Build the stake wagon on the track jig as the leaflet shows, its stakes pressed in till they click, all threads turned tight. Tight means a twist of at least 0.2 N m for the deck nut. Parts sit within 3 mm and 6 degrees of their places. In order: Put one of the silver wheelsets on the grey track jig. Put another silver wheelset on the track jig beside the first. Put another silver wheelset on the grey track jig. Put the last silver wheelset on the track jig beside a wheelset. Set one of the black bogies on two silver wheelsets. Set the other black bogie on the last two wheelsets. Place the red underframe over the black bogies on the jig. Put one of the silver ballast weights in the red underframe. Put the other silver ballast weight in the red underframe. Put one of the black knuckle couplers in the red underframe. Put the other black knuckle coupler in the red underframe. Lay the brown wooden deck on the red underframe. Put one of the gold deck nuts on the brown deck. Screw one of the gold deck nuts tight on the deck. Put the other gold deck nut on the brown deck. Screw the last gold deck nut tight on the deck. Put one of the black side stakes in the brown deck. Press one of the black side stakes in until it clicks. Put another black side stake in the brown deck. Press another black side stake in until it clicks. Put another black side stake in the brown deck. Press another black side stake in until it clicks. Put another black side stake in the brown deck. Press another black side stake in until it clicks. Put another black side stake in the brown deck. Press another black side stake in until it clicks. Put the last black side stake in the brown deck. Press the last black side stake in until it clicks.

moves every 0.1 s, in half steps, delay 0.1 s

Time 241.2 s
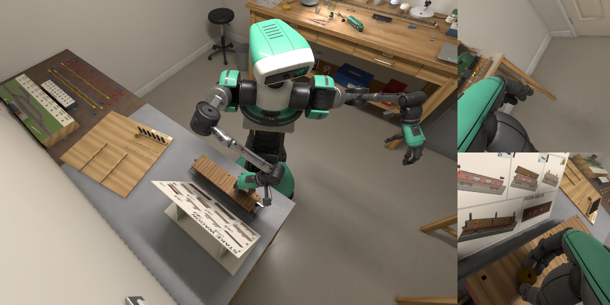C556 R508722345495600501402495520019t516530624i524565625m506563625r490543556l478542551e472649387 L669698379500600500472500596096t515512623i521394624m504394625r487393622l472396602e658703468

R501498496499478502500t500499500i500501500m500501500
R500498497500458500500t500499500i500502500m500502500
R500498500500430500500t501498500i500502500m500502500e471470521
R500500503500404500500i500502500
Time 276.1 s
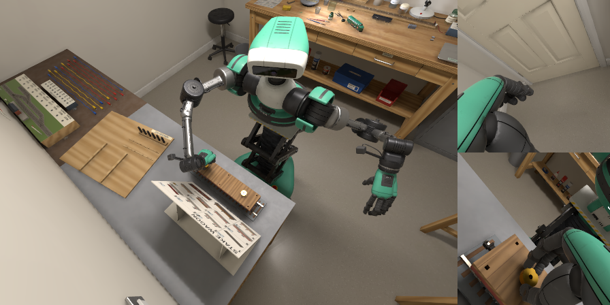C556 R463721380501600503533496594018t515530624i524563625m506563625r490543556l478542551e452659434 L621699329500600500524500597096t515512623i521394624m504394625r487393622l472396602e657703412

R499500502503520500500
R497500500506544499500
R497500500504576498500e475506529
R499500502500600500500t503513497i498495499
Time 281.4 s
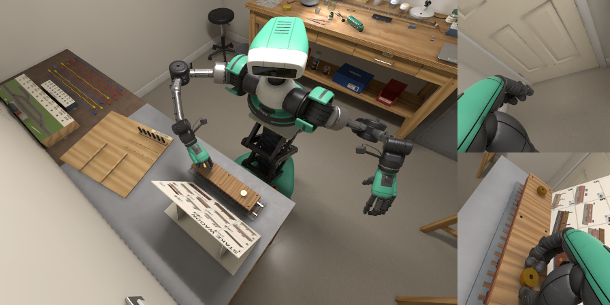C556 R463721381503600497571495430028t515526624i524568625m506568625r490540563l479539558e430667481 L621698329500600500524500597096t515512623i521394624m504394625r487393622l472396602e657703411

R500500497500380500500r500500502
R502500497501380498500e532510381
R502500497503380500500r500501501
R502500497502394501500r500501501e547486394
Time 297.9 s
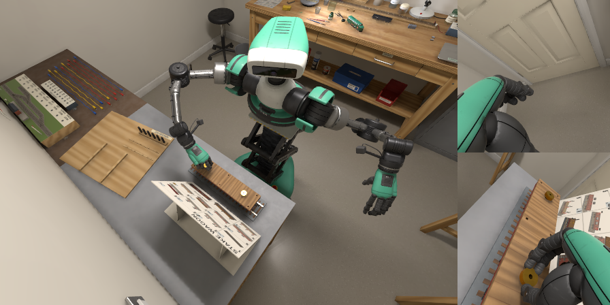C556 R463721380504600497573495432018t514530624i524563625m506563625r490541559l478540554e431667478 L621698329500600500524500597096t515512623i521394624m504394625r487393622l472396602e657703412

R503498500498582499500e505450528
R503498500500580500500
R504498498500578500500t503515496r500501499l500501499e503482500
R504498498500580500500e496516488 Le498506499
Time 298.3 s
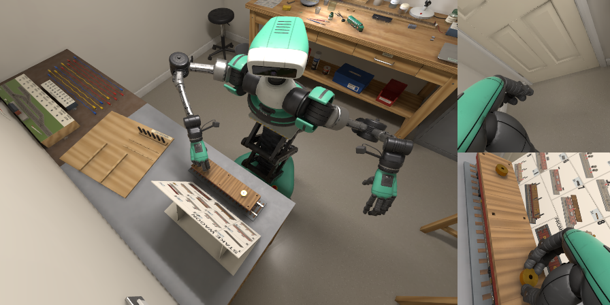C556 R463721380501600495516495401018t514530624i523563625m506563625r490542557l478541552e432659486 L621698329500600500524500597096t515512623i521394624m504394625r487393622l472396602e657703412

R501498498500590500500
R500496497500604503500
R501498496500614503500
R501496496500618503500
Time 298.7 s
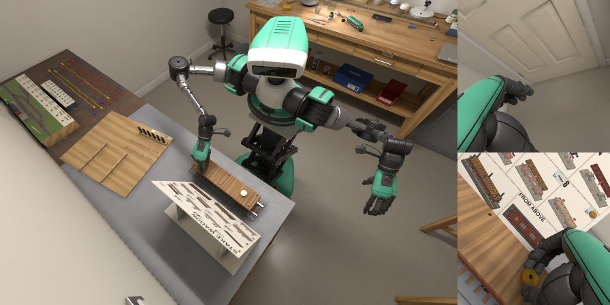C556 R463721380499600496454496411018t513530624i523563625m506563625r490542556l478542551e432660480 L621698329500600500524500597096t515512623i521394624m504394625r487393622l472396602e656703411

R501498496500618503500t505515496r500501499e537478374
R500498497502618504500
R500498497503618502500e555480383
R501500498504618501500e566464392
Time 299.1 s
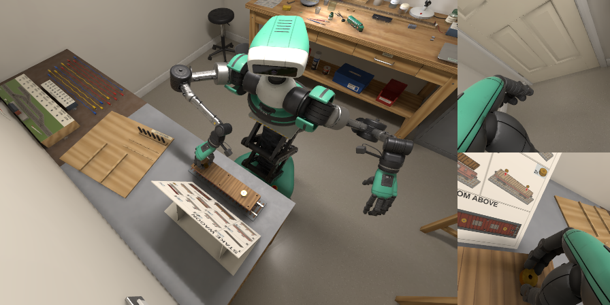C556 R463721380496600497408495462018t514530624i523563625m506563625r490543556l478542551e437657458 L621698329500600499524500597096t515512623i521394624m504394625r487393622l472396602e657702412

R501498498503618502500e580440407 Le499504494
R498498499503616502500e581450420
R498496499503596502500e557478443 Le502494504
R500498500503570500500
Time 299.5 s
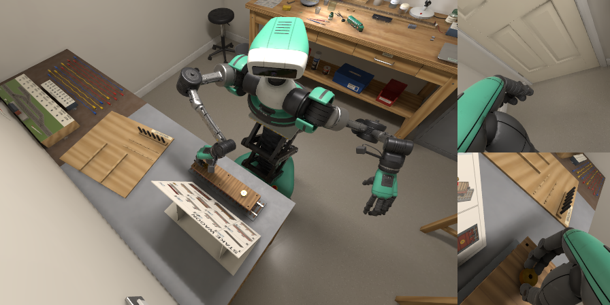C556 R463721380495600501408495540018t515530624i523564625m506563625r490543556l478542551e451648440 L622698329500600500524500597096t515512623i521394624m504394625r487393622l472396602e656703411

R499498502503540500500
R499500502t502512497i499494499m499494498
Rt502513496m499494497
R500498500500500500500t502514495i499494498
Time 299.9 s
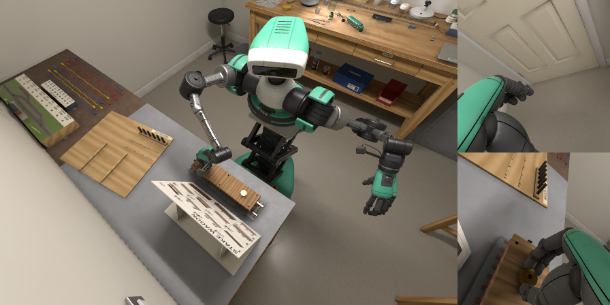C556 R463721380496600504427494568018t515530624i524564625m506563625r490543556l478542551e455650435 L621699329500600500524500597096t515512623i521394624m504394625r487393622l472396602e657703412

Rt502516495i499492497m500493497
R500498500500498500500t501509498i499495499m500496499
R500498500500496500500t500501500i500500501m500499500
R501498498500484500500t500499500i500501500m500501500
R501498498500468500500t500499500i500502500m500502500
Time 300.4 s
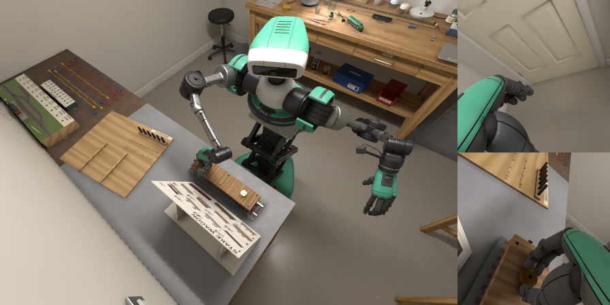C556 R463721380496600504426494567019t515529624i524564626m506563625r490543556l478542551e455650435 L621698329500600500524500597096t515512623i521394624m504394625r487393622l472396602e657703412

R501498498500442500500t500498500i500502500m500502500e489474526
R502498501500414500500t500498500i500502500m500502500
R500498503500392500500t500498500
R502500504498384499500m500501499e455474581
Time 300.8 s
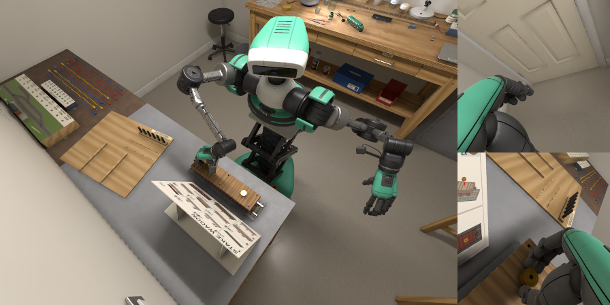C556 R463721380495600502404494526025t515527624i524567626m505567625r490543556l478542551e452646440 L621699328500600500524500597096t515512623i521394624m504394625r487393622l472396602e657702412

R500498503498382499500
R502498504498382499500r500499501l500499501e451492605
R499498504500382500500r500499502
R499500504498382499500m500500501r500499502l500500501e453522619
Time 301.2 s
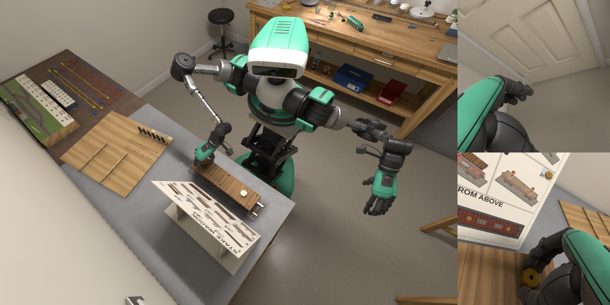C556 R463721380496600498415495448026t515526624i524568625m505567624r490542556l478542551e443642457 L621699329500600500524500597096t515512623i521394624m504394625r487393622l472396602e657703412

R498500503498388499500l500500501
R498498503498398499500r500500502l501500501e476526590
R498500503500406497500
R497500500500414497500l500500501
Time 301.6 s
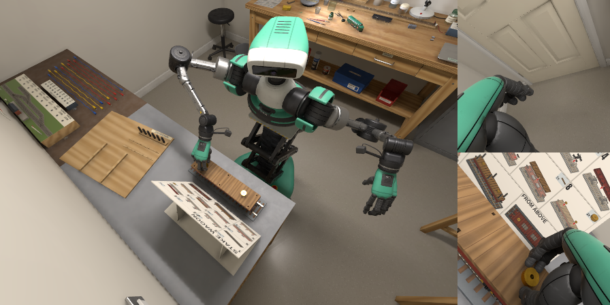C556 R463721381498600496473496404027t515526624i524568625m505568625r490542559l478541553e436647478 L621698329500600500524500597096t515512623i521394624m504394625r487393622l472396602e657703412

R496500499500424497500l500499501
R494500498498430499500m501499499e484548516
R494500498498428499500e477578506
R494502498500422497500r500500502l500500502e480592491
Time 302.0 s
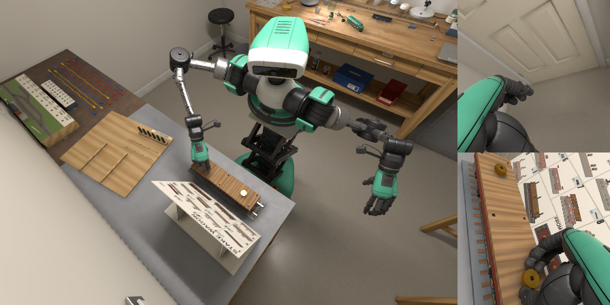C556 R463721380501600496520496402026t515526624i524568625m506567625r490542559l478541554e433652484 L622698329500600500524500597096t515512623i521394624m504394625r487393622l472396602e657703412

R496502499501418498500t500499500m500501500r500498503l501499504e486586475
R496500499501406498500m500501501r500498504
R498500499501394498500i500501500r500498503l501499503
R501500498500384497500r500500502e514524400
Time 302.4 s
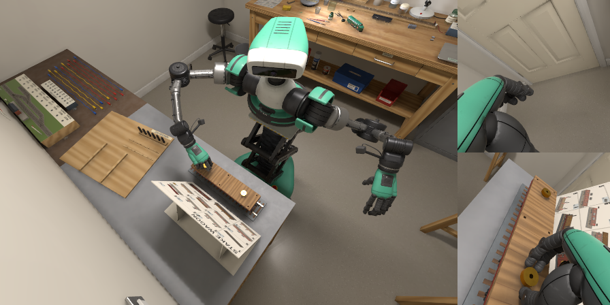C556 R463721380504600497576495435028t515525624i524568625m506568625r490540563l479539558e430668480 L621698329500600500524500597096t515512623i521394624m504394625r487393622l472396602e657703411

R502500497501382498500r500500502
R501500496500380500500l500500501
R501502498502382501500e547500381
R501500498502398501500e548486400
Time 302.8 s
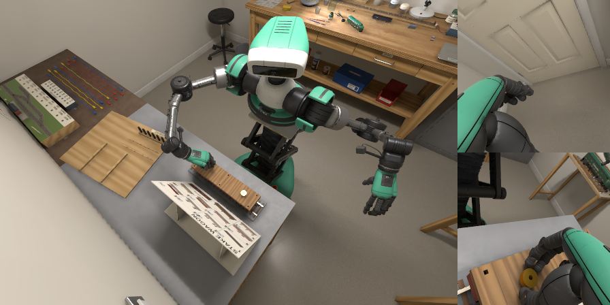C556 R463721380506600500599494510028t515525624i524569625m506568625r490540565l479539559e435672459 L621699329500600500524500597096t515512623i521394624m504394625r487393622l472396602e657703412

R501498498502422501500
R500498500502454501500
hold
R497498500502496504500
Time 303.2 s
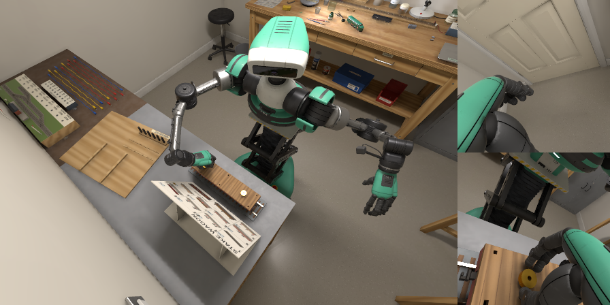C556 R463721380506600503585493553028t515525624i524569625m506568625r490540565l479539560e442671444 L622699328500600500524500597096t515512623i521394624m504394625r487393622l472396602e657702412

hold
hold
R500500500t500503500i500496500m500496500
R500502500499502502500t500504500i500495500m500495500
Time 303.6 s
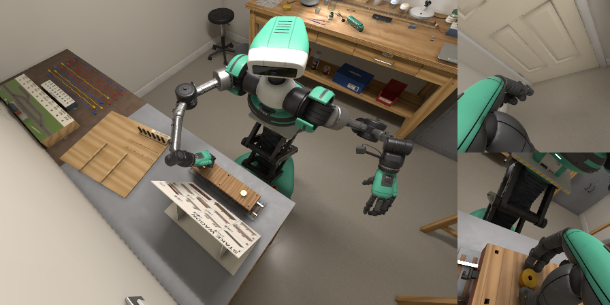C556 R463721380505600504584494554028t515525624i524569625m506568625r490540565l479539560e443671444 L621699329500600500524500597096t515512623i521394624m504394625r487393622l472396602e657703412

R500502500499506502500t500504500i500495500
R500500500500510500500t501500500i500499500m500499500
R500500500500526500500t501506499i499497499m500497499r500501499l500500499
R500500500500546500500t501513496i499494498m500494497r500500497l500500497e476500537
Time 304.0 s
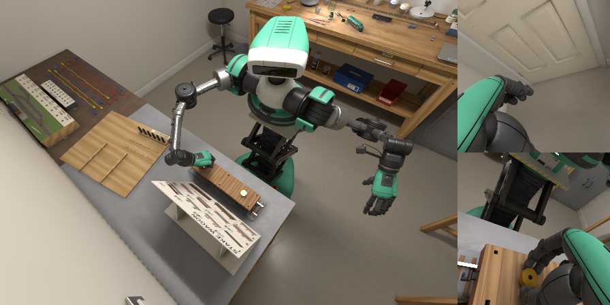C556 R463721380505600503586494550022t515527624i524564626m506564626r490540565l479539560e442671444 L621699329500600500524500597096t515512623i521394624m504394625r487393622l472396602e657703412

R499500502500576500500t502517495i499493497m500493496l501500497
R499500504498600499500r500500497e454494597
R499498504497614500500t503516496i499492498m499493498r500500497l501501498
R502498504497618500500l500500498e466484622
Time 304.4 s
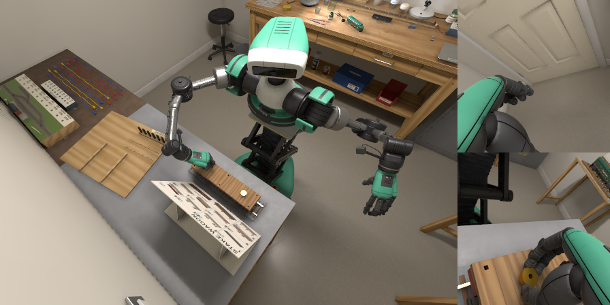C556 R463721380505600501600495507018t514530624i524563625m507563624r491540562l479539557e436671456 L621699328500600500524500597096t515512623i521394624m504394625r487393622l472396602e657703412

R503498502497620500500r500500497l500500498
R503498502498616499500l500500498e488470601
R504498501497604498500e498456577
R504498501497592500500t504514496i498493498m500494498r499501498l500501498
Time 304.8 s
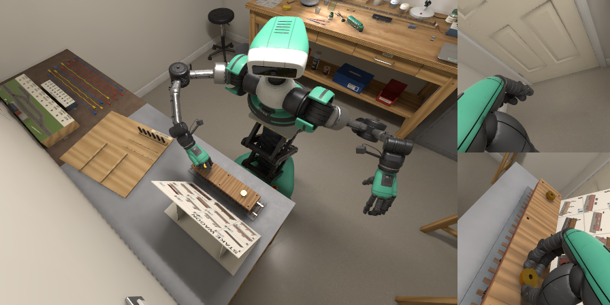C556 R463721380503600497568496426018t513530624i524563625m506562625r491540559l479540554e431667478 L621699329500600500524500597096t515512623i521394624m504394625r487393622l472396602e657703412

R504496501497582500500t504513496i498494498
R504498501498578499500t504512497m500495498
R504498501498576499500t504511497i499495499r500501499l500501499e504482501
R504498498499578502500e498504489
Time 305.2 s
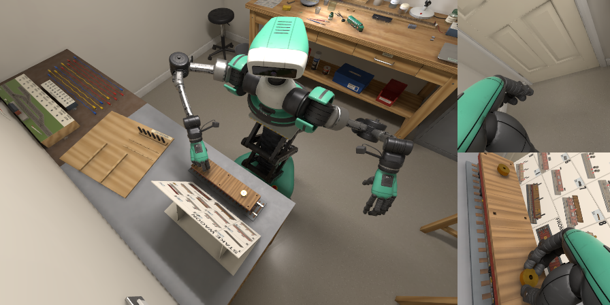C556 R463722380502600496517495402018t514529624i523563625m506563625r490541557l479541552e432658485 L621698329500600500524500597096t515512623i521394624m504394625r487393622l472396602e657703411

R504496498499586502500r500502499l500501499
R502498497499596502500t503510497
R502496497499606502500m500495498
R502496497500614503500m500496498e523474391
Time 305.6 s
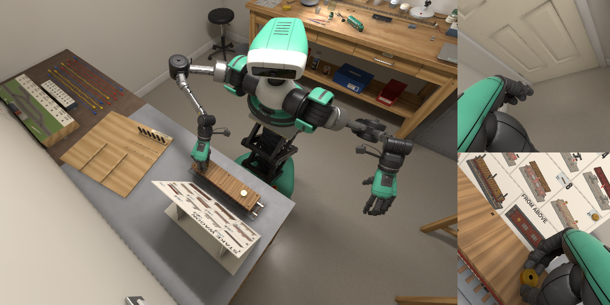C556 R463722380499600496458496409019t514529624i523563625m506563625r490543556l478542551e432658480 L621698329500600500524500597096t515512623i521394624m504394625r487393622l472396602e657703411

R501496496500618503500m500495498
R501496496500620503500t503512497e544484375
R500498497500620503500t503513497i499494498m500494498
R501498498503620502500e561482392 Le500500500
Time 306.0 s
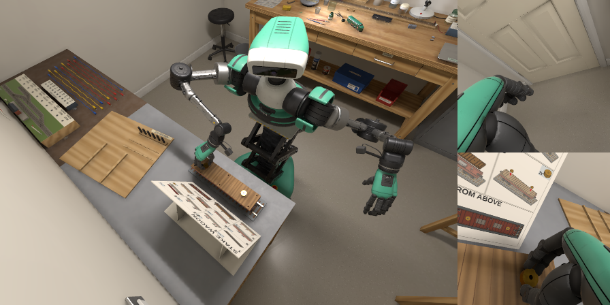C556 R463722380496600498406496467018t515529624i523563625m506563625r490543556l478542551e437655459 L621698329500600500524500597096t515512623i521394624m504394625r487393622l472396602e657703412

R501498498503618502500t503512497e575456404 Le500500500
R501498498503618502500t503511497e586442416
R500498500500602503500t502510497i499495498m500495498e569460441
R500496500500578503500
